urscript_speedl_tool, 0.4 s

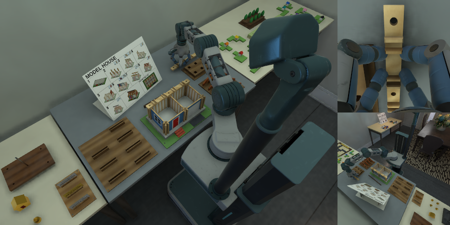R 78 987 1088, 0 100 0, 6 0 100, 32, tips 0 -26 156, 26 0 157, 0 25 157, -26 0 157. Base. Camera 1819, 0 82 57, 100 0 0

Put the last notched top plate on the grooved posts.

speedl(in_tool([0.006, -0.170, -0.133, 0.00, -0.02, 0.02]), a=5)
rq_move(227)
set_thumb([0.000, 0.000, 0.000])
set_index([0.000, 0.000, 0.000])
set_middle([0.000, 0.000, 0.000])
set_ring([0.000, 0.000, 0.000])
set_base([0.000, 0.000, 0.000])
